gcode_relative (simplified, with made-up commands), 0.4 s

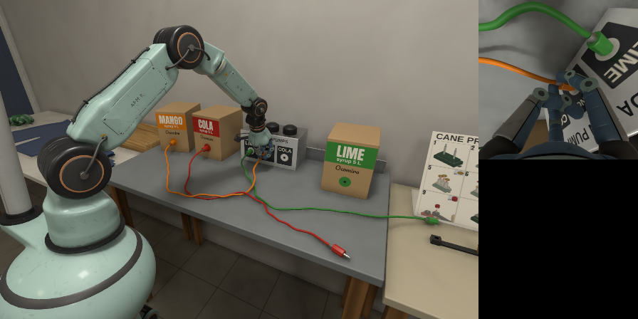R 623 -160 63, 34 -1 -94, 94 0 34, 18, tips 0 28 101, 12 -3 146, -9 -4 144. Base. Camera -274 -561 532, 78 45 -44, 49 -87 -2

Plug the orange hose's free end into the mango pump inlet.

G91 G1 X-5.8 Y-0.4 Z-0.8 A0.0 B0.0 C0.0 S18.5
